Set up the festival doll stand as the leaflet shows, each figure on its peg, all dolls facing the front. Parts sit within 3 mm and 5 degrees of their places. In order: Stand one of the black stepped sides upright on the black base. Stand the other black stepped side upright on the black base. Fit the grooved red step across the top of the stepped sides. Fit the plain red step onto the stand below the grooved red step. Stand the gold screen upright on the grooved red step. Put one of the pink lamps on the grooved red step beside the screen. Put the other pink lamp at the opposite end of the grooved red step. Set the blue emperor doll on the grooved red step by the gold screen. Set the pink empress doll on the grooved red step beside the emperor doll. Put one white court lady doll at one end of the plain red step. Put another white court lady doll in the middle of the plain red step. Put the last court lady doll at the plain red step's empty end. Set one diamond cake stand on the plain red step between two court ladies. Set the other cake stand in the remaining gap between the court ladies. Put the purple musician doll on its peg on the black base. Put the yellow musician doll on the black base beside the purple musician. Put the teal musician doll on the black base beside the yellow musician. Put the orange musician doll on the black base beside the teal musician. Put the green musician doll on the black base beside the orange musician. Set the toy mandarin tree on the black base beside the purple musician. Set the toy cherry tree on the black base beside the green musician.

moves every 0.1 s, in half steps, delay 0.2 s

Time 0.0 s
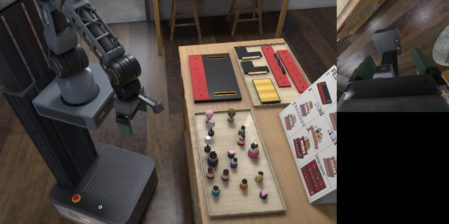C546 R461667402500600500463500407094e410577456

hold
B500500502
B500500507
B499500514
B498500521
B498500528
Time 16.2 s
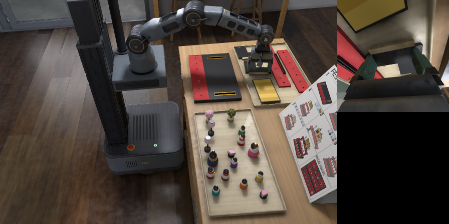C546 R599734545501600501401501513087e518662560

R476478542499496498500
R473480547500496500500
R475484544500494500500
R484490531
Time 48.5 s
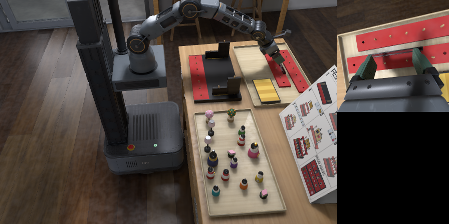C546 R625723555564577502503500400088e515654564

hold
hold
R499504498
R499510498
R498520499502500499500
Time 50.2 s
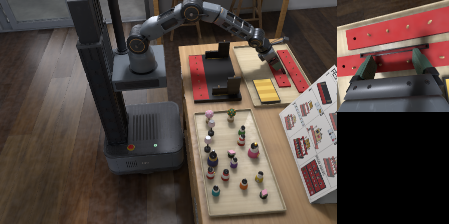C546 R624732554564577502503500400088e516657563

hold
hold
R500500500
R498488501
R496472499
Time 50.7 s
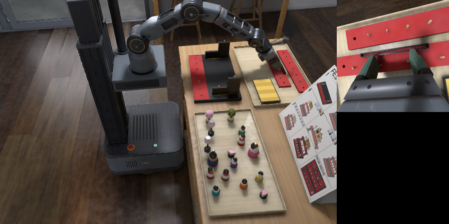C546 R624732554564577502503500400075e516657563

R484454496
R466446490
R436442484
R411442476
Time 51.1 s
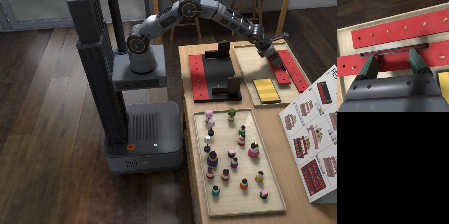C546 R620723553564577502503500400075e512651563

R393440471500502500500
R383442472
R378444471
R378448469
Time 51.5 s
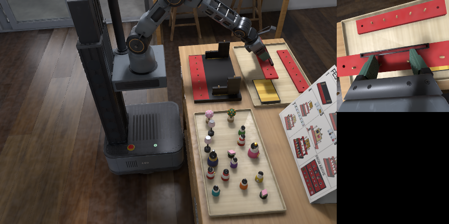C546 R601712548565576502503500400075e498637563

R380458468501502502500
R387466472
R407476477
R431484481
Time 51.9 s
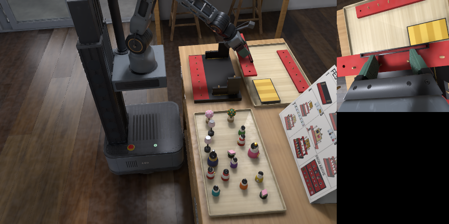C546 R575702542565576502502501400075e474624564

R460492488
R480494495
hold
hold
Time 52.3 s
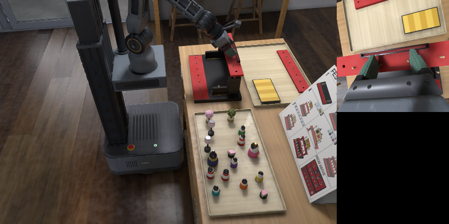C546 R561698539564577501502500400075e460621567

hold
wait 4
R499502498
R498506501
R496510501
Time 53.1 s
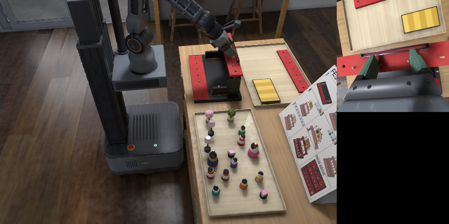C546 R561698539564577501502500400075e460621567

R498510501
R498508501498498501500
R498508501
R500508500
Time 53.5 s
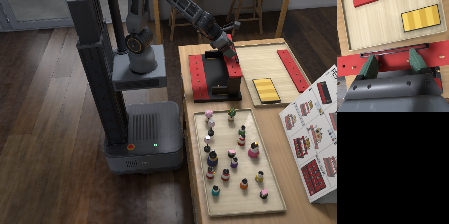C546 R561700539564577501502500400075e461621567

R500508500
R500508500
R500508500
R500508500
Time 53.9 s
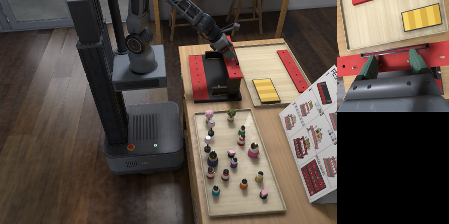C546 R561702539564577501503500400075e462621567

R498506501
R498506501
R500508500
R500506500
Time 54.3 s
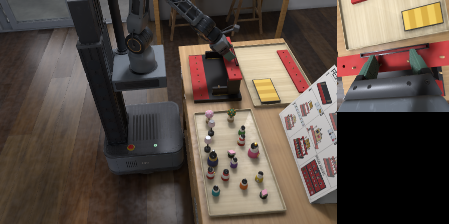C546 R561704539564577501503499400075e462621566

R500502500
hold
hold
R500502500500500500510
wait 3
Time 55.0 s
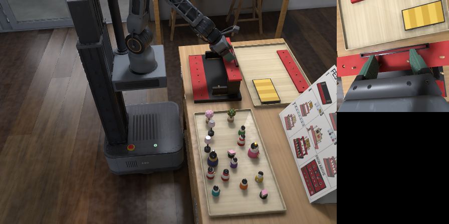C546 R560705539564577502503500400075e463621566

hold
hold
R502498499
R502490499500502500500
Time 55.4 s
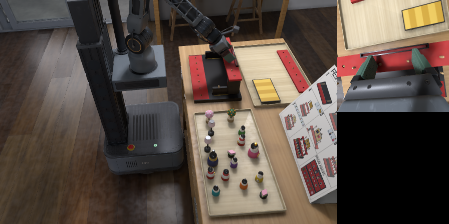C546 R560705539564577502503500400085e463621566

R508478500504508499500
R521470501514516498500
R535470501524526498500
R553470498536542496500
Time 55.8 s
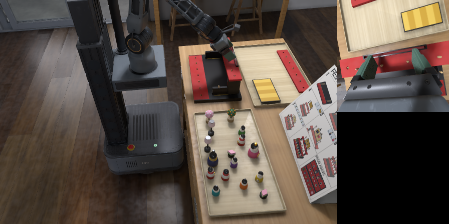C546 R562702539565576501498503400085e462621567

R566474499547552498483
R574484499551558497500
R576496498553560496500
R577508500557560495500
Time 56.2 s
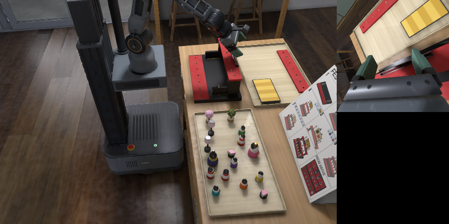C546 R576696538566575502462536415085e471623564

R579518500557562497500
R579524500557560497500
R577528500557560495500
R576530498559560495500
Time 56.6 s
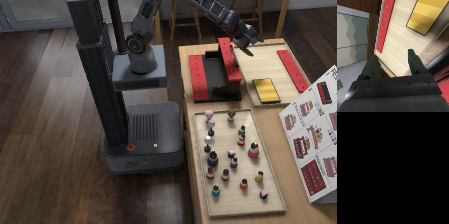C546 R594699538569573502433564462068e485629561

R577530500559558496500
R577532500559558496500
R578532498559558496500
R578530498559558496500
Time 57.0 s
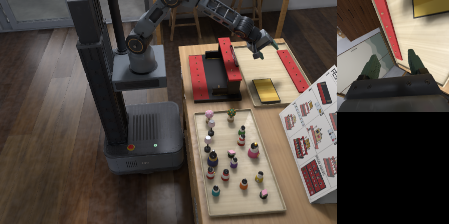C546 R608705538571570503430570516068e496636559

R577530500561556496500
R577532500561556496500
R578532498562556498500
R576530498562554498500
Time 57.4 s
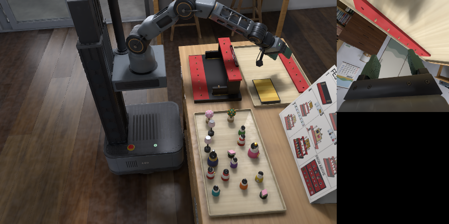C546 R625712538574568503451550571068e509649557

R568530498555548496500
R556530499545538496500
R541526499532528497500
R523522500518516499500
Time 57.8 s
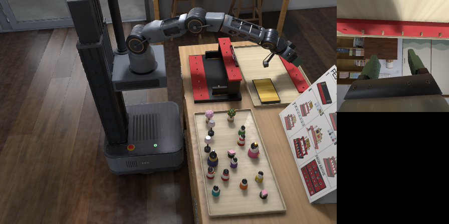C546 R641718538576565504484513598068e521669555

R508516500508508500500
hold
R502502499
hold
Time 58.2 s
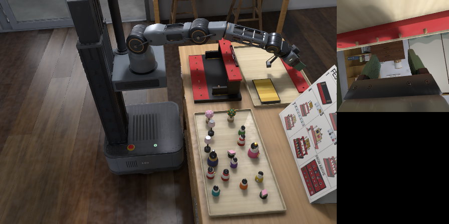C546 R645723538576565504495500600068e525682555

hold
hold
hold
R500506500
R499514498499500498500
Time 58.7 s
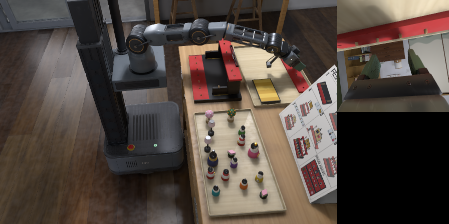C546 R645723538576565504495500600068e525683555

R499530498
R499538498
R499532498
R499518498
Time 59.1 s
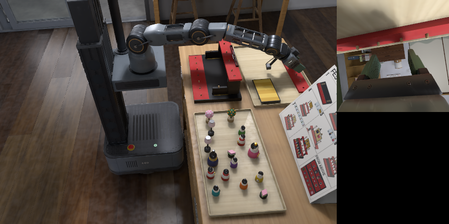C546 R645726537577564503495500600068e525683555

R500508500
R500502500500500500479
hold
hold
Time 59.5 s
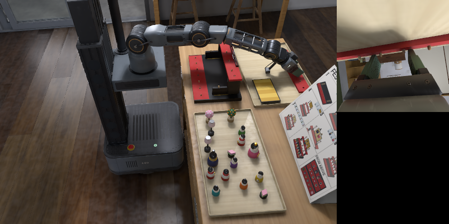C546 R645731537577564503495500600068e526686554

hold
hold
hold
R500498500
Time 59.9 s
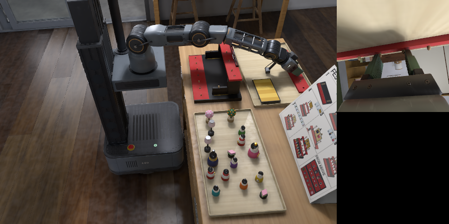C546 R645731537577564503495500600056e526686554

R500488500
R496474501500500500490
R482460501
R465454499
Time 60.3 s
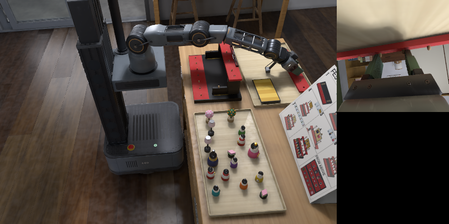C546 R645729537577564503495500600055e526685554

R441452495
R420454495
R399450494
R382448494
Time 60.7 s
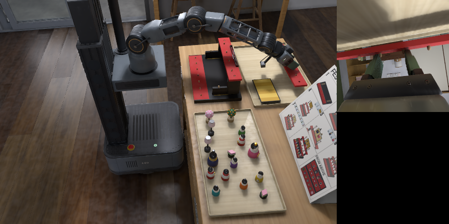C546 R633718537577564503495500600055e517660555

R374448495501502502500
R374450495
R376452494
R376454492
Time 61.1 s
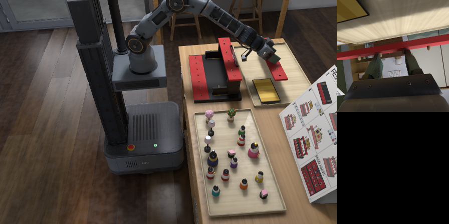C546 R606707535577564502497500600055e496637557

R376458494
R376464494501502502500
R376476494
R378488494
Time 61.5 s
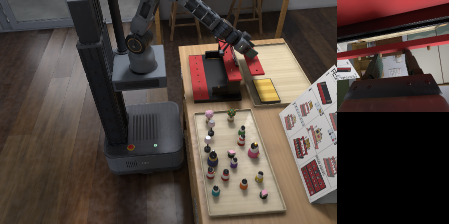C546 R582698534577564502497500600055e479626560

R386502493
R395514495
R420526497
R448534498
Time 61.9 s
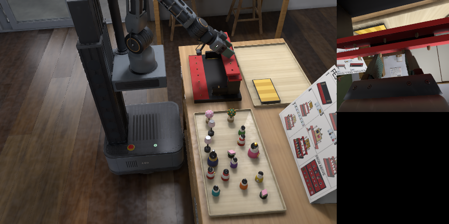C546 R553697533577564501498501600055e454620569

R472542497501502502500
R489544499
R498540501
R500534500
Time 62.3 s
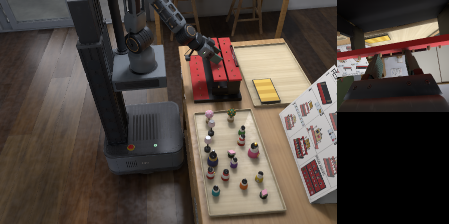C546 R546706532577564501499500600055e454620569

R500520500
hold
hold
R500500500
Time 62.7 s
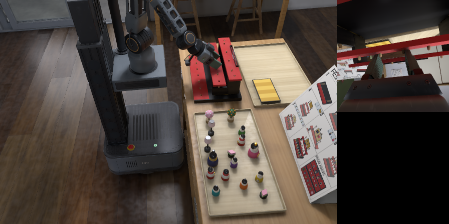C546 R546711532576564501499500600055e457621567

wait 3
R500500500
R499506498
R499510498501498498500
R499510498
R499510498499500498500
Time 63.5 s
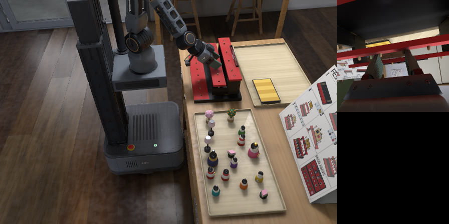C546 R546711532576564501499500600055e458621566

R500510500
R500508500
R498506501
R498506501
